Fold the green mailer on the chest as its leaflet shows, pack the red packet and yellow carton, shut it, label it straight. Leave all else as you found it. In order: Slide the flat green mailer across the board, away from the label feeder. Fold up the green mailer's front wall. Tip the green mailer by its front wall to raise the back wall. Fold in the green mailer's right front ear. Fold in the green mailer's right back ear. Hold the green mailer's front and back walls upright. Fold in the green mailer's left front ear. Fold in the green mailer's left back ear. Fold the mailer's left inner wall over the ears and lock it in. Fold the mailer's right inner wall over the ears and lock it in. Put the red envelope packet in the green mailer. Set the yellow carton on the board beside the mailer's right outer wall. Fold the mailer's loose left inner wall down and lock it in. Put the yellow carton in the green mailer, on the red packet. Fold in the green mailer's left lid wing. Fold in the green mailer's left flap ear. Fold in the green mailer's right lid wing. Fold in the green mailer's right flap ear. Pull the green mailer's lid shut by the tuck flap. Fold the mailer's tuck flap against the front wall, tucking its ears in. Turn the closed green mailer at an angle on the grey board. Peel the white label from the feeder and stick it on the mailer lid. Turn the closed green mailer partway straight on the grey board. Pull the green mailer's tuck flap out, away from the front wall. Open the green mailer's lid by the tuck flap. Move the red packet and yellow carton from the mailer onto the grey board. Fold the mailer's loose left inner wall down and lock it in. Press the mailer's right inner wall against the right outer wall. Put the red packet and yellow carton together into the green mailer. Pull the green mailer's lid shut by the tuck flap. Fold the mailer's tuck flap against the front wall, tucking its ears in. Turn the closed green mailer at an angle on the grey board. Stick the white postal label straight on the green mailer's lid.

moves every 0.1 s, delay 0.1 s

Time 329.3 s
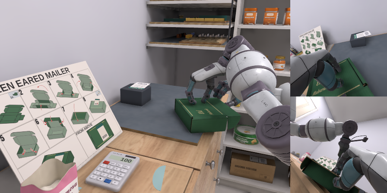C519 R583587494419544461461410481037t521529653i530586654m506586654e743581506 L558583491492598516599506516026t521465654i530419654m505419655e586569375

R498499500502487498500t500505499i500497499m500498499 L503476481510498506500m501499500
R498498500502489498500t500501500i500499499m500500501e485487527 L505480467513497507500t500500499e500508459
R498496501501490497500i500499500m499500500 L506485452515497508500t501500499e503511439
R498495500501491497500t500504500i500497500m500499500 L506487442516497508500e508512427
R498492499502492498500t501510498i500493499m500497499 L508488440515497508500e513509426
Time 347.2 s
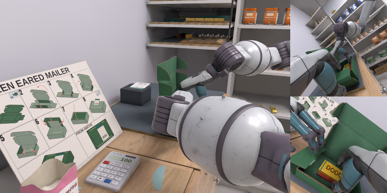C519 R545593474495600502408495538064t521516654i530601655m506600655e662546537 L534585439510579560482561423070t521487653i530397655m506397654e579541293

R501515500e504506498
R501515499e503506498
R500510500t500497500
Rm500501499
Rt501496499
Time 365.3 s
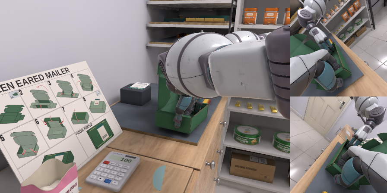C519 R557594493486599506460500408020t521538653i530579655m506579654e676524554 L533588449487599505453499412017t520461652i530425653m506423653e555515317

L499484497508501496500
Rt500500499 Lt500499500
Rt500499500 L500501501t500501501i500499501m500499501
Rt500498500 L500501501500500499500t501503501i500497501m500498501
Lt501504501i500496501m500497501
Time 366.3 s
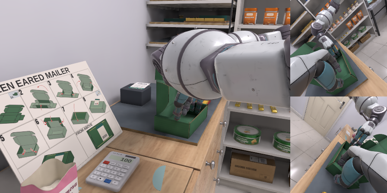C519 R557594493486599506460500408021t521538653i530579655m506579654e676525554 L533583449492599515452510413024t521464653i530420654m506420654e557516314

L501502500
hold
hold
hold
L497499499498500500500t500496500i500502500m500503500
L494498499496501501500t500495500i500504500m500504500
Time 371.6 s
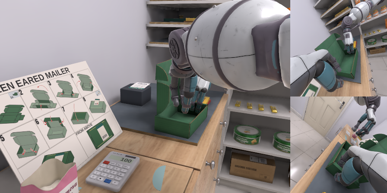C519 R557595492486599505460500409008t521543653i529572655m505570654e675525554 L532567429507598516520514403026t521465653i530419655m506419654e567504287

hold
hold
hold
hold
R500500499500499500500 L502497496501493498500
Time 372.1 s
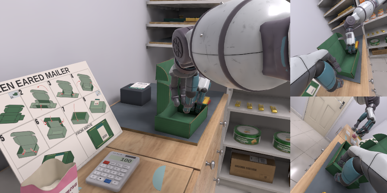C519 R557595492487599506460500409007t521543653i530571654m505570654e675525554 L532567428507598516522514403026t521465653i530419655m506419654e567504287

R499500499500497500500 L505495493502487496500e508493486
R499500499500496500500 L507494490503483496500e511492482
R499500499500496500500 L507495490503483496500
R499501499500497500500 L507495490503483496500
R499500499500497500500 L506494491502483496500
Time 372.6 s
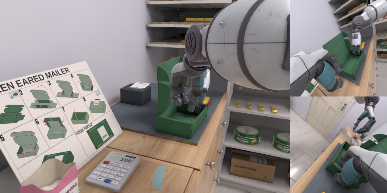C519 R557595492486599505464499407007t521543653i530571654m505569654e674525554 L535564425509597522545515412026t521465653i530419655m506419654e572502279

R499500500500496500500 L507495491502483495500
R499500500501496500500 L507495491502483495500
R499500499501496499500 L507495490502483496500
R500500499500497499500t500512496i500492497m501496498 L506495491502484497500
R500500500500498500500t500504499i500497499m500499499 L504497495502490498500
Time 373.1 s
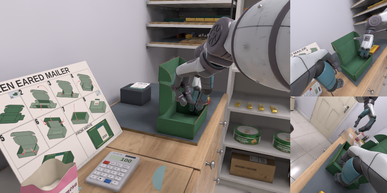C519 R556595492486599504470500405007t522543653i530572654m505569654e672525553 L538561420509596528570514430026t521465653i530419655m506419654e577503273

Rt500499500i500501500m500501500 L502499498501496499500
hold
R500500500i500501500m500501500
Rt500499500i500501500m500501500
Rt500497500i500503500m500503500
Rt500493500i500507500m500508500
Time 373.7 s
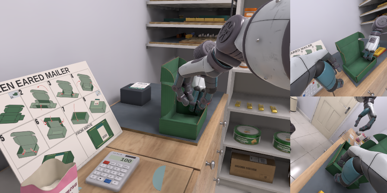C519 R556595492486599504471500404012t521540653i530574655m505572654e672525553 L539561419509595530575514435026t521465653i530419655m506419654e578503273

Rt500491500i500509500m500511500
Rt500495500
hold
hold
hold
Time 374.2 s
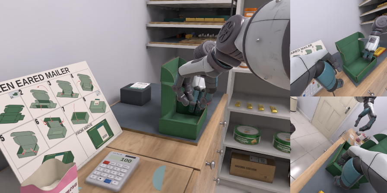C519 R556595492486599504471500404030t521533653i530583655m505583654e672525553 L539561419509595530575514435026t521465653i530419655m506419654e578503273

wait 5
R503479499498505501500
R507462499496511501500t500499500i500502500m500502500
R511464504496514501500t500495500i500505500m500505500e523483514
R514483508498515500500t500492500i500508500m500508500
R514494512499515499500t500489500i500510500m500510500
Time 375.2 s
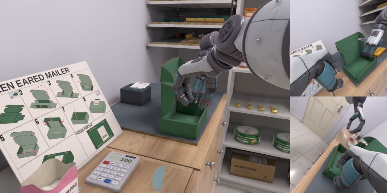C519 R560583493486599503455496411039t521529653i530588655m505588654e680520558 L539561419509595530575514435026t521465653i530419655m506419654e578503272

R512495513499515498500t500489500i500511500m500511500
R512496513499515498500t500488500i500511500m500511500
R513495512499516499500t500488500i500511500m501511500
R510495512499517500500t500488500i500511500m501511500
R507496513499518500500m500508500
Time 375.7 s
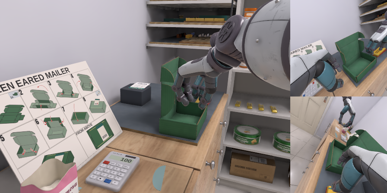C519 R566580500490599505432497427074t521511653i530605655m506605654e691516561 L539561419509595530575514435026t521465653i530419655m506419654e578503272

R504497513498518500500
R503497513498519499500e514494503
R503497512498519499500e512495503
R503497513499519500500e512496502
R504498513499519500500
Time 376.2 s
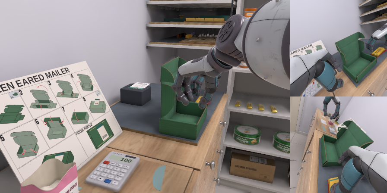C519 R568579506493600505411496454082t521507653i530609655m506609654e698514563 L539561419509595530575514435026t521465653i530419655m506419654e578503273

R504496513498519500500
R504498513498519500500
R504498513499518500500
R502498512499517500500
R502499512499517500500
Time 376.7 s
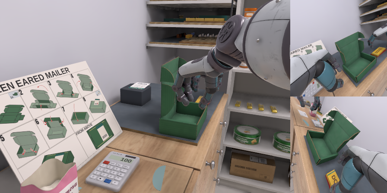C519 R570578513495600504401495485082t521507653i530609655m506609654e703515563 L539561419509595530575514435026t521465653i530419655m506419654e578503273

R501500511499517500500
R502500511499517499500
R501500511499516499500
R501500512499516500500
R501500511499516500500e499501500
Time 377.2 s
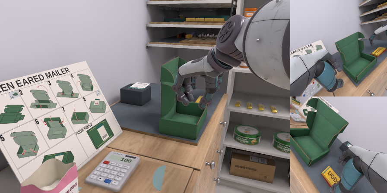C519 R571578519497600502401496514082t521507653i530609655m506609654e704517562 L539561419509595530575514435026t521465653i530419655m506419654e578503273

R502500511499517500500
R501499511499517500500
R502500510499515499500
R501500506499510499500
hold
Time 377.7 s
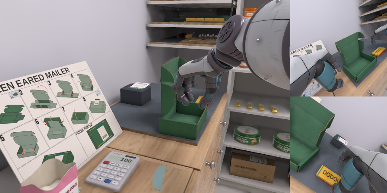C519 R572577524498600500408498540082t521507653i530609655m506609654e703519562 L539561419509595530575514435026t521465653i530419655m506419654e578503273

hold
R500500500
R500502500t500503500i500498500m500498500
R498513501t500504500m500499500
R497526502500502500500t501509500i499495500m500498500
R496534502t500501500i500499500m500499500
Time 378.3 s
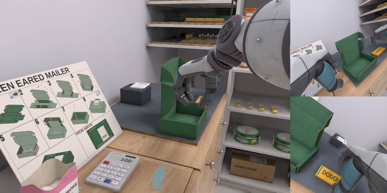C519 R571581524498600500409498540078t521509653i530607655m506608654e702521561 L539561419509595530575514435026t521465653i530419655m506419654e578503272

R496534502501502500500m500498500
R498529501i500501500m500499500e497510496
R500524500e499507497
R500520500e500506498
R500519500
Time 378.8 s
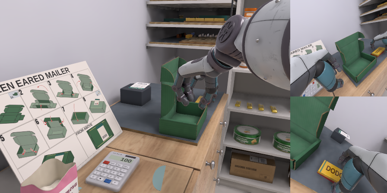C519 R570595525498600501410498543076t521510653i530606655m506607654e701527559 L539561419509595530575514435026t521465653i530419655m506419654e578503273

R500513500
hold
R500500500
Rt500502500i500498500m500498500
Rt500506500i500495500m500495500
Rt500509500i500491500m500492500
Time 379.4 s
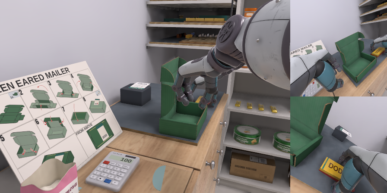C519 R570600525498600501410498543075t521511653i530605655m506606654e701528558 L539561419509595530575514435026t521465653i530419655m506419654e578503272

Rt500511500i500490500m500490500
Rt500511500i500489500m500489500
Rt500510500i500501500m500489500
Rt500499500i500499500m501500500
Rt501505499i500496499m500500499
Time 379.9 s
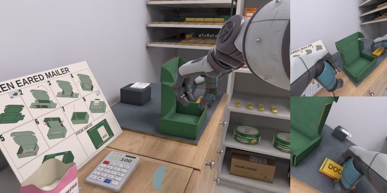C519 R570600525498600501410498543056t521520654i530596655m506595655e701528558 L539561419509595530575514435026t521465653i530419655m506419654e578503272

Rt501511498i500490499m500497498
Rt501516498i500489499m500495499
Ri500490499m500495499
Rt501517498i500488499m500493499
Ri500488498
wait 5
R501491499
R502481498
R503473496500500501500
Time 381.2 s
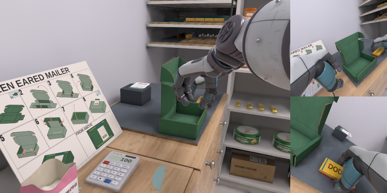C519 R570598524498600501410498543053t521521653i530594655m506594654e701527559 L539561419509595530575514435026t521465653i530419655m506419654e578503272

R503472493
R503472491
R502472489500499500500e498489503
R500477481e492493502
R496480473500499501500
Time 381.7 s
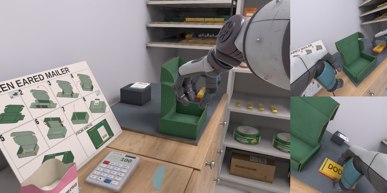C519 R572584520497600501409497542053t521521653i530594655m506594654e701522560 L539561419509595530575514435026t521465653i530419655m506419654e578503273

R494485467500499500500
R492482466
R488489460500499500500
R484496454e463515487
R481499451501499500500e457516484
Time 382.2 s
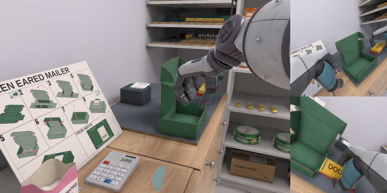C519 R568577502496600501409496541053t521521653i530594655m506594654e688528556 L539561419509595530575514435026t521465653i530419655m506419654e578503273

R480498450501499500500e456515482
R481500449e456517479
R480499452500499500500e458515478
R480500461500499501500e463512479
R478500472501499501500
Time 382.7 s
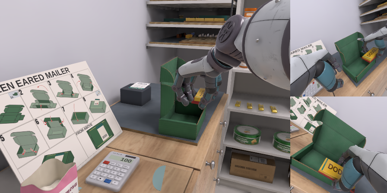C519 R558577478496600502408496539053t521521653i530594655m506594654e666535546 L539561419509595530575514435026t521465653i530419655m506419654e578503273

R478502478501499501500
R479501480500499501500
R487501487
R495500494
hold
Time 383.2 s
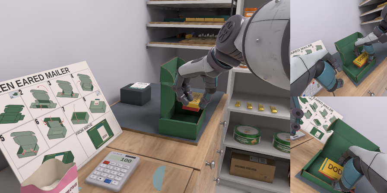C519 R549577468495600502408495538053t521521653i530594655m506594654e657538539 L539561419509595530575514435026t521465653i530419655m506419654e578503273

hold
hold
hold
R489509500500499500500
R479519500500498499500e490503492
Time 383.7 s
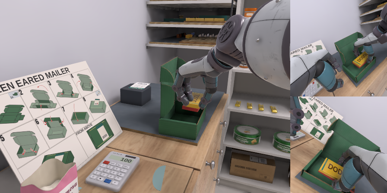C519 R549577468495600502408494538053t521521653i530594655m506594654e657539539 L539561419509595530575514435026t521465653i530419655m506419654e578503273

R480530500e492507491
R487532501e499509493
R495534500e504513494
R498528501499500500500e504511495
R500523501e504509496
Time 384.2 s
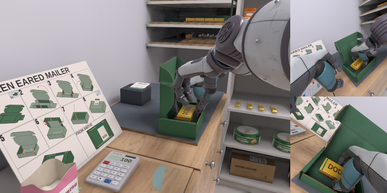C519 R541593468496600502407496537053t521521653i530594655m506594654e655543535 L539561419509595530575514435026t521465653i530419655m506419654e578503273

R500518500t501513498i499492499m500496499e504506498
R500511500t500504500i500497500m500498500
Rt500499500i501500500m500501500
Ri501500500
Rt500499500i500501500m500501500
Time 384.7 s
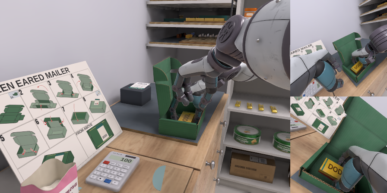C519 R541598468496600501407496537055t521519654i530595655m506594655e656545534 L539561419509595530575514435026t521465653i530419655m506419654e578503273

Rm500502500
Rt500496500i499503500m500504500
Rt500494499i500506499m500507499
Rt500493499m500508499
Ri500502500
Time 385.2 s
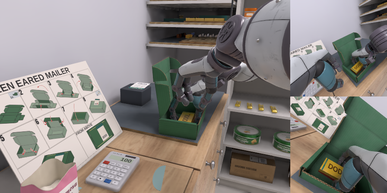C519 R541599468497600501407497537060t521518653i530600654m506597654e656545534 L539561419509595530575514435026t521465653i530419655m506419654e578503273

Rt500493500m500507500
Rm500507500
hold
Rt501493500m500506500
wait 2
R500485500
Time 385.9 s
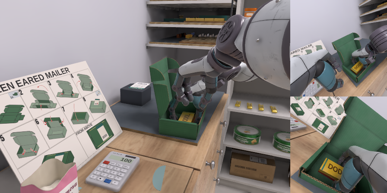C519 R541599468496600501407496537063t521517653i530600655m506600655e656545534 L539561419509595530575514435026t521465653i530419655m506419654e578503273

R500470500t500499500i500498500m500501500
R501460499501500501500t500505500i500495500m500496500
R506463498t500501500m500495500e496485507
R515470499501500501500i500496500m500495500e503487510
R524476501t499500500i500499500m499500500e511491513
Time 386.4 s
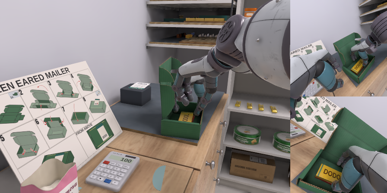C519 R543584468495600501407495537060t522517653i530596655m506598655e655539538 L539561419509595530575514435026t521465653i530419655m506419654e578503272

R530482501501500501500t500508499i500496499m500499499e517495514
R529482501t500501500i500499500m500498500
R518488501500500501500t500503500m500496500
R507496500t500502500i500499500m500499500
Rt501510499i500494499m500499499
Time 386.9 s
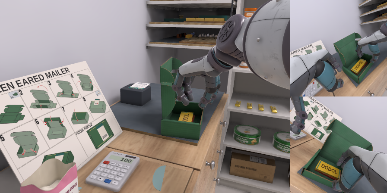C519 R555575468492600502407492537054t521520653i530594655m506595654e662537542 L539560419508595530575514435026t521465653i530419655m506419654e578503273

Rt500502500i500501500m500499500
Ri500502500
hold
hold
hold
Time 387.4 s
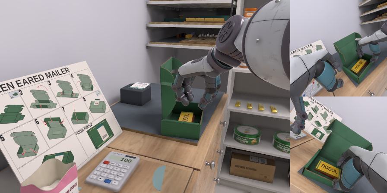C519 R554575468493600502407492537050t522523653i530594654m506594654e661537542 L539561419509595530575514435026t521465653i530419655m506419654e578503273

hold
hold
Le502508500
R501500500 Le504516501
Le505520501
Le505519501
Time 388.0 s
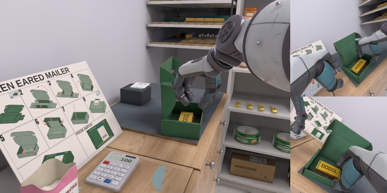C519 R555575468493600502407492537051t522523653i530594654m506594654e661537542 L539561419509595530575513435026t521465653i530419655m506419654e579508272

L500500501e505520502
Le505520503
Le506521503
Le506522503
Le507523504
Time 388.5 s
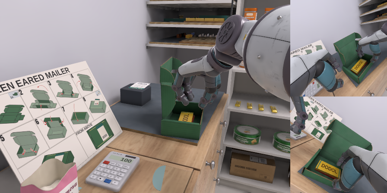C519 R555575468493600502407492537051t522523653i530594654m506594654e661537542 L539560420509595530575514435026t521465653i530419655m506419654e582518273

L500501500499500500500e507524505
L500500500e508525506
Le508527506
Le509528507
Le510528508
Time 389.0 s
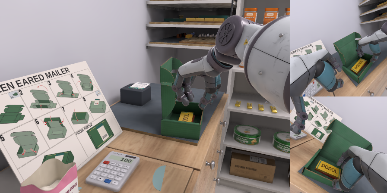C519 R555575468493600502407493537051t522523653i530594654m506594654e661538542 L539561419509595530575513435026t521465653i530419655m506419654e586531276

Le510529510
Le511531512
Le512533514
Le513533516
Le513533518
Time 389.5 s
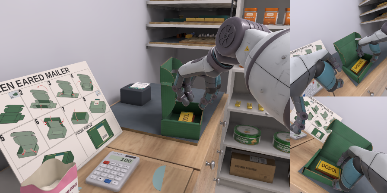C519 R554575468493600502407492537051t522523653i530594654m506594654e661537542 L539560419509595530575513435026t521465653i530419655m506419654e592546282

Le511528516
hold
hold
hold
hold
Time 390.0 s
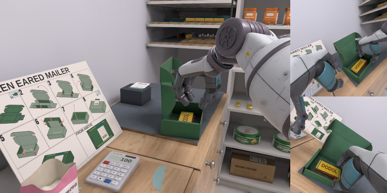C519 R555575468493600502407492537051t522523653i530594654m506594654e661537542 L539561420509595530575513435026t521465653i530419655m506419654e595554286

R506498515497505496500 L506495506501498500500
R512496529494511492500 L511490513502495499500
R516495538493515491500e516491513 L515487517502494499500
R517496537492515491500e515490512 L514487518501494499500
R516495537492515490500 L514487517502494499500
